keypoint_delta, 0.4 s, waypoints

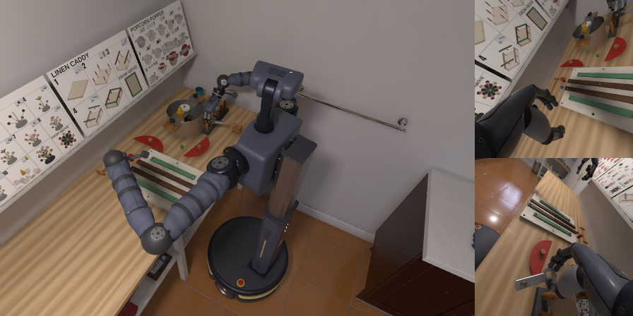R -71 1093 1241, 0 100 0, -66 0 -75, 18, tips 14 31 123, 24 64 124, 6 65 124, -10 42 56, -22 42 51. L -391 967 749, 0 100 0, 39 0 -92, 41, tips 16 -19 124, 24 -75 125, 6 -75 125, -10 -41 66, -21 -39 60. Base. Camera 2090, 5 75 66, 100 -7 0

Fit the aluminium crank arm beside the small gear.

R458463512497501480505500519t504523491i498490497m500490496r500500500l501500500 L500500500502500495499500504t500500500i499499499m500500500r500500499l501500499 B500500500
